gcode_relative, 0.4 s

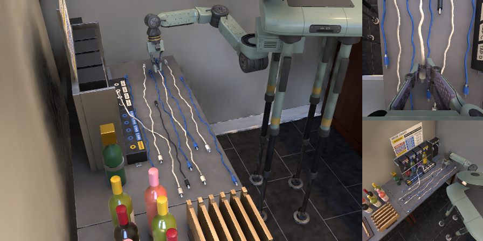R 712 -108 876, -8 21 -97, 94 35 0, 14. Base. Camera 381 1640 1924, 10 -78 -62, -99 -10 -3

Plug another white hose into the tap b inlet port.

G91 G1 X17.2 Y23.7 Z37.6 A13.3 B4.9 C-5.8 S0.2
